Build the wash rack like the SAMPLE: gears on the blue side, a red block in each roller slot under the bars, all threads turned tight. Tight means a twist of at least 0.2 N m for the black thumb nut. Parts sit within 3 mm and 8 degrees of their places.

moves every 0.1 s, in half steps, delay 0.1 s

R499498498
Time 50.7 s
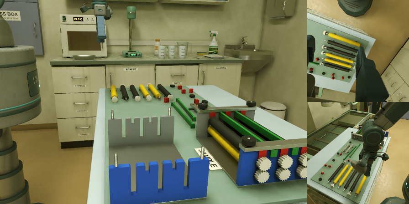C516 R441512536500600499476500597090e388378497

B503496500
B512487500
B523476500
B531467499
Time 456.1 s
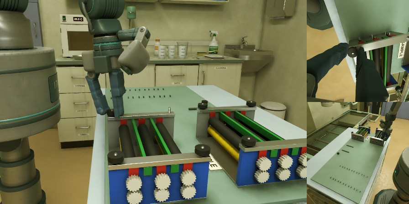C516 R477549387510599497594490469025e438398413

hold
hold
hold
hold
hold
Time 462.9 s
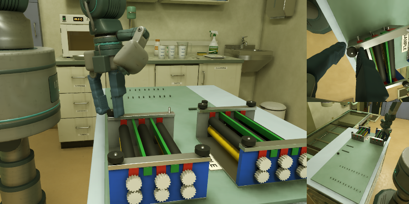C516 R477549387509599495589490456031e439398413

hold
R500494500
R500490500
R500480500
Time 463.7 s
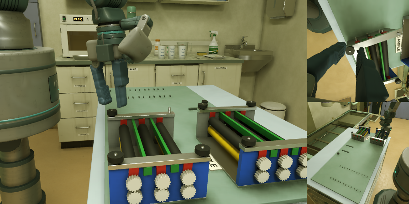C516 R481540392510599496593490465031e436392419

R568496597500424500500
R574510607500414500500
R573514608502412500500
R572516609502412498500
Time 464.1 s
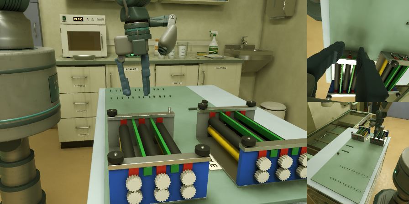C516 R495541410510600501598490516034e442394427

R572516609502412498500
R572516608501412498500
R572516609501412498500
R572516608501412498500
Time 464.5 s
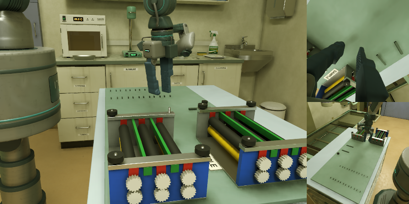C516 R513545436506600507563491577034e455402441

R573516607501412499500
R571518606502412499500
R570518607502412499500
R570516606502412500500
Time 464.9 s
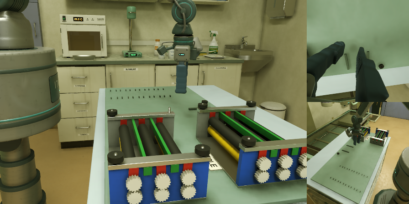C516 R527549455501600510511490599034e462410450

R571516605502412500500
R570518604500412498500
R567522601500414498500
R559530589501426498500
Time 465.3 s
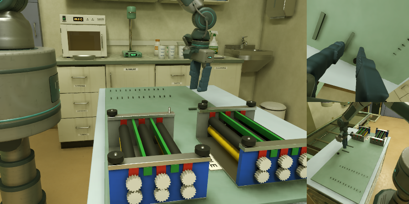C516 R542553477494599508448490585034e471425463

R548540569501440498500
R529540540501464498500
R511530517501486499500
R501514502
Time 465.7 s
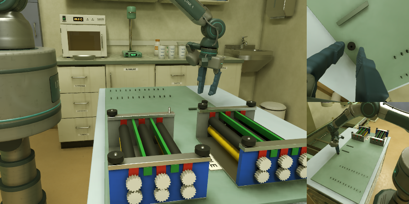C516 R551561490491599506421489560034e477444472

hold
hold
hold
hold
R497498500
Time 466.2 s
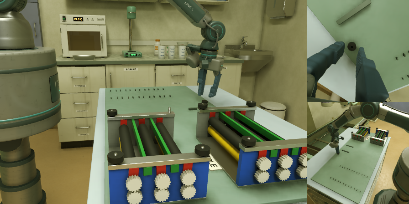C516 R551563490492599506421490560034e478446472

hold
R496498498
hold
hold
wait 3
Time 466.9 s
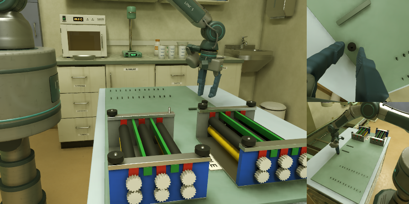C516 R551563490492599506421490560034e478446472

R497504500500502500500
R498512501500504500500
R497526503500508500500
R497532503500508500500
R499528501501506499500
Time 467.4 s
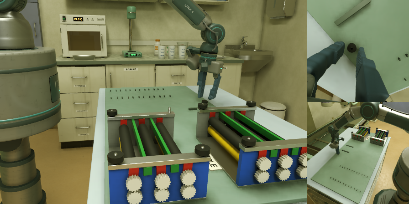C516 R551566490491599506423489562034e478448472

R499518499
R499508496
R500500497
hold
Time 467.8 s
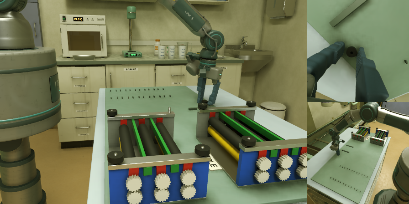C516 R551571490492599507424489564034e479452472

R499498499
R497498500499500499466
hold
hold
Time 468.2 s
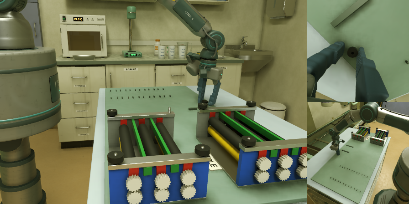C516 R552571490492599507424490564033e479452472

hold
hold
hold
R499484499
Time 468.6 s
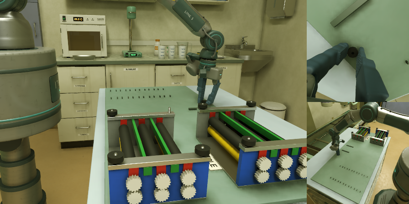C516 R552571490493600507424490564025e479452472

R496470496500498500500
R488450478500490500500
R476440457500480500500
R462440427500466500500
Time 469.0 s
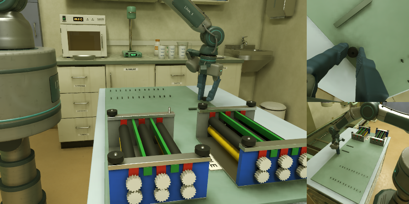C516 R550564487493600506421490560025e477442470

R450452404498452501500
R445460392499446503500
R446464390499444503500
R445466388496444502500
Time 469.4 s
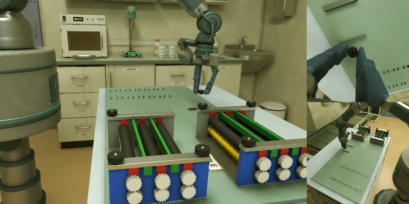C516 R542555470491600504407490534025e473430462

R444466390496444501500
R444466391498444500500
R446466391498442502500
R445466389498444502500
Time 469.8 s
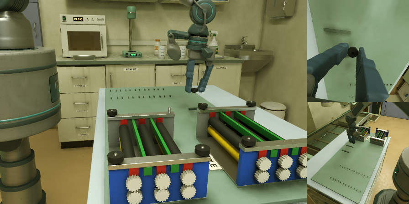C516 R530548446490600500401490493025e467417450

R445468391496444502500
R445466391496444501500
R446466391497444501500
R446468392497444501500
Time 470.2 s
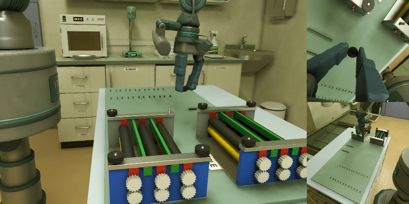C516 R519542423491599495412490453025e459408439

R447472394497444501500
R452486404497452500500
R461504421497462500500
R475518452499478501500
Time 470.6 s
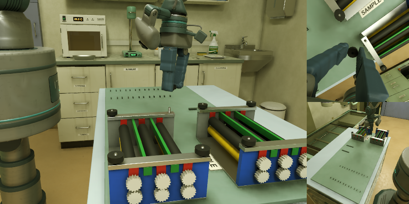C516 R508537400494599492437490423025e451402428

R488522482498492501500
R495512496
R498502501
hold
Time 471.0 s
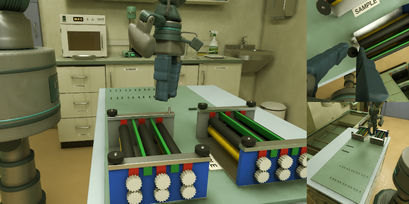C516 R505541394494599491445489417025e451404424

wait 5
R498498501
R500500500
R502504499
R503504498
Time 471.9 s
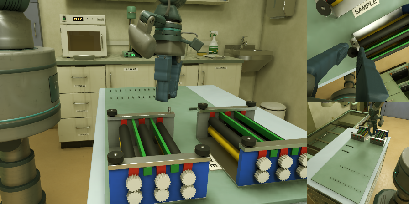C516 R505541394494599491445489417025e452404424

R505504496
R506502495497500500500
R506502495
R505504496
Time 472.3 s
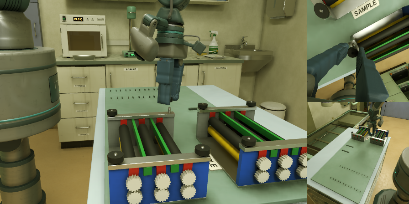C516 R506543393494599490445488417025e453406424

R502506499
R500504500
R498504501
R498506501
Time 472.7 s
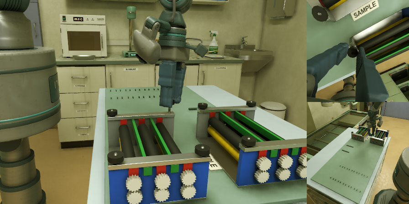C516 R508544392494599490445488417025e454408423

R498508501
R498508501
R498496501
hold
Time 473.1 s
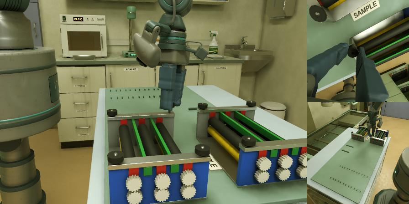C516 R508547392494599490445488417025e455409423

R497492502
hold
hold
hold
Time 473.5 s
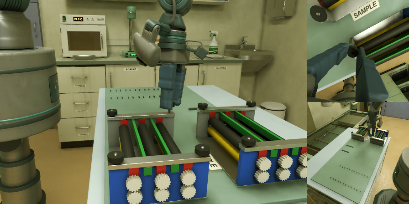C516 R508546392494599490445488417025e455408423

hold
hold
R497500502
R497504502
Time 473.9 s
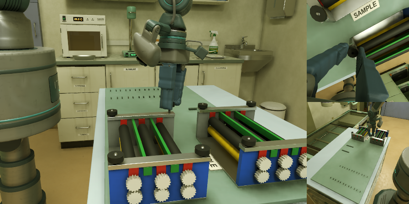C516 R508546392494599490445488417025e455408423

R497506502
R498506501
R498504501
R498504501
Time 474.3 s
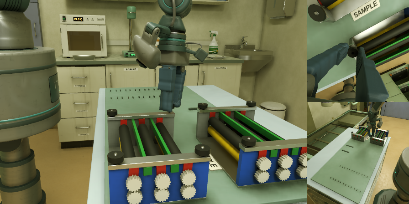C516 R508547392494599490445488417025e455409423

R497504502
R497504502
hold
hold
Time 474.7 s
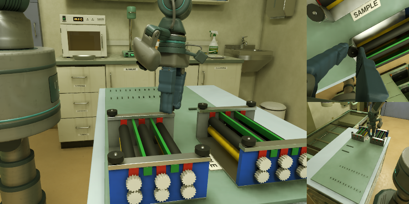C516 R508548392494599490445488417024e456410423

hold
hold
R495502506500530500500
R492502509501564502500
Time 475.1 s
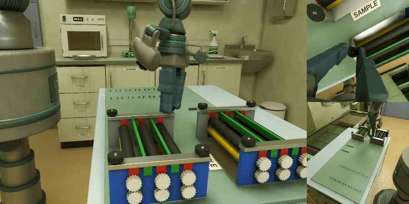C516 R508548392494599490443488419024e456410422

R492502512501590501500
R493502515500606500500
R496502516500614500500
R499502516503616499500
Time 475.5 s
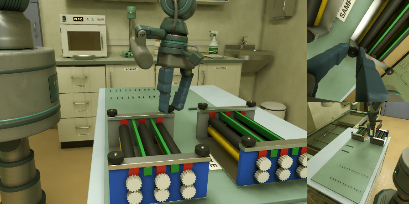C516 R506548393489599495408488463024e456411422

R502502516502616498500
R504502516502616500500
R507502515502616499500
R510502513502616499500
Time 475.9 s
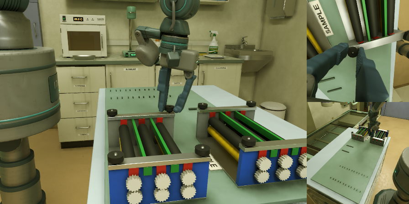C516 R507548396490599507417488554024e456412419

R512502510501616499500
R514502507501616498500
R514502504503616499500
R514502501502616498500
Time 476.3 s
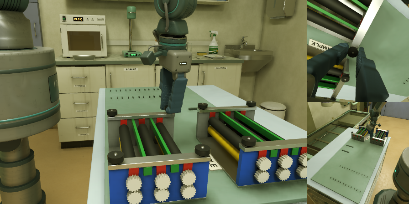C516 R509548398497599511476488596024e455411418

R514502498502616500500
R513502495502618500500
R510502493501618497500
R508502491500616497500
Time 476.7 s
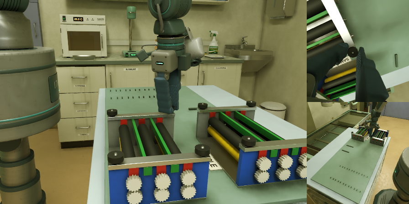C516 R511548397506599510557488581024e454410418

R506502489501612498500
R504502488501612498500
R499502489501610498500
R497502490500606498500
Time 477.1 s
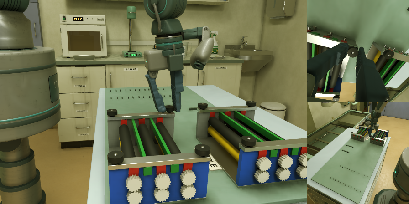C516 R513548395511599501599489512024e453408420

R495502491500606498500
R492502490501606497500
R489502493501608497500
R488502495499610498500
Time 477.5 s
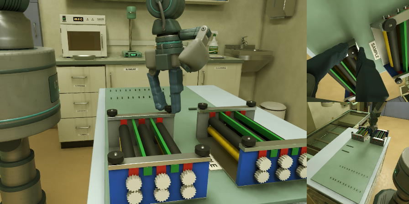C516 R512548392509599493579488440024e453408421

R487502498498604499500
R487502498500590500500
R489502501500566500510
R494502501498534500505
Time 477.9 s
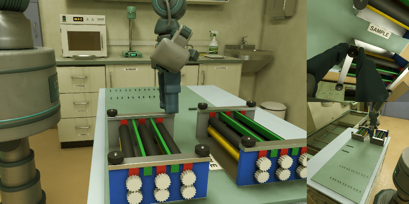C516 R510548391502599488518488402024e455408422

hold
hold
hold
hold
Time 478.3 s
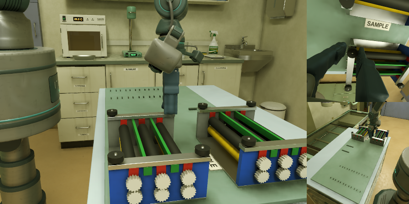C516 R510549391500599487503487401030e455409423

hold
hold
hold
R496498504502496500500
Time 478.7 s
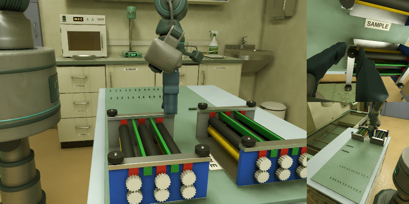C516 R510549391500599487503487401030e455409423

R502494502504470500500
R506490502504438500500
R512486505502410500500
R511488506500394500500
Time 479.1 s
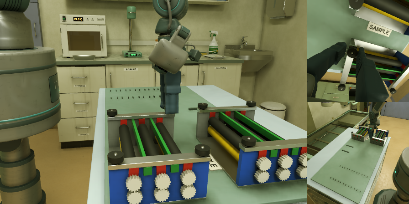C516 R511548391503599490525489404030e454408422

R510492508498388499500
R507496512498388499500
R504496516500388500500
R501496516500388500500
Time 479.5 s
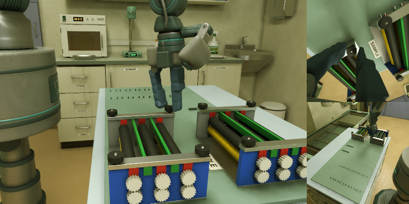C516 R513547393509599494587489451030e453407421

R498498516500388500500
R495498517500386500500
R493498516500384500500
R490496514500382500500
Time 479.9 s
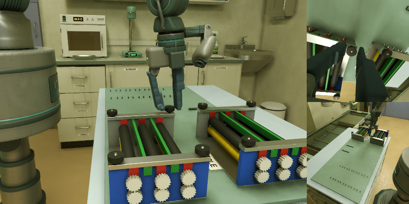C516 R513547396510599503594490531030e453408420

R486496513498382499500
R484496510498384499500
R482498506500384500500
R481498502500384500500
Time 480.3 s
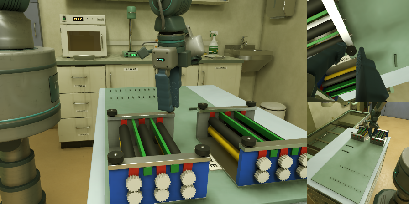C516 R511547398504600509537490592030e453408419

R482498500500384500500
R482498498498384502500
R483498494498384502500
R484498491500384500500
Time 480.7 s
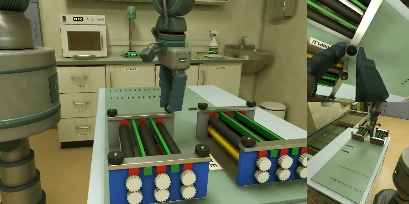C516 R507547398494599508445490583030e454410420

R490496487500384500500
R493496485498384501500
R495500487498386501500
R498504486498386501500
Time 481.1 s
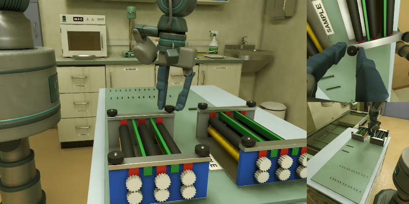C516 R506547395490599503403490522030e455410420

R503506488498384500500
R506504489498384500500
R507502492498398499500
R508498495498416499470
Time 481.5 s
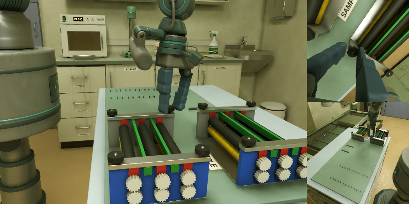C516 R507548393491599494420489441030e456410421

R504498498499448499500
R503496500500480500500
hold
hold
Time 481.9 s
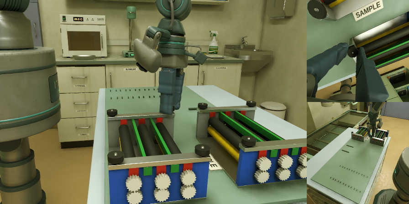C516 R508548392495599491450489414025e456410422

hold
R498496504499532498500
R494496506499566498500
R493496511502594499500
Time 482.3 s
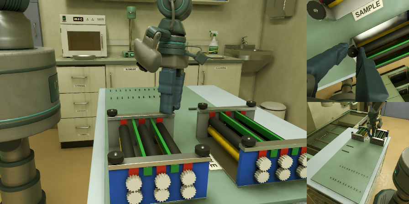C516 R507548392494599491443489418025e456410422

R493496513501610499500
R496496514501618498500
R497498514501620498500
R500496514500620498500
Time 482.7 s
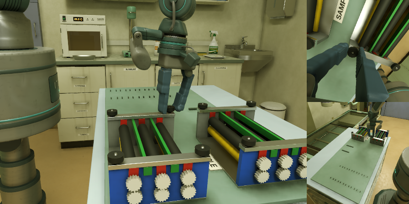C516 R506548394489599499401489489025e456411421

R503496514502620498500
R506496513502620499500
R507496512502620499500
R509496511502618499500
